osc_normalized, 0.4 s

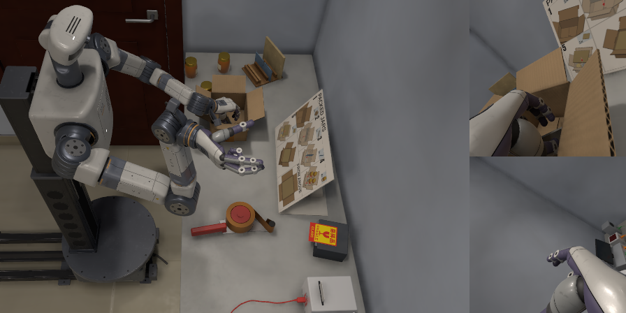R 561 -362 698, 98 9 16, 10 -99 -5, 96, tips 15 -12 123, 24 105 124, 6 106 125, -10 40 66, -22 39 60. L 568 223 86, 21 11 -97, -83 -50 -24, 27, tips 15 -26 124, 24 -67 125, 6 -67 125, -10 -40 64, -21 -39 60. Base. Camera 428 -998 1550, 8 57 -81, 100 -5 7

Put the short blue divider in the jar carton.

[0.000, 0.000, 0.000, 0.000, 0.000, 0.000, -1.00, 0.000, 0.000, 0.000, 0.000, 0.000, 0.000, 0.000, 0.000, 0.000, 0.000, 0.000, 0.000, 0.000, 0.000, 0.000, -0.022, 0.006, 0.374, 0.000, 0.000, 0.000, 0.44, 0.000, 0.000, 0.000, 0.000, 0.000, 0.000, 0.006, 0.000, 0.000, 0.000, 0.000, 0.008, 0.000, 0.000, 0.000, 0.000, 0.000, 0.000]
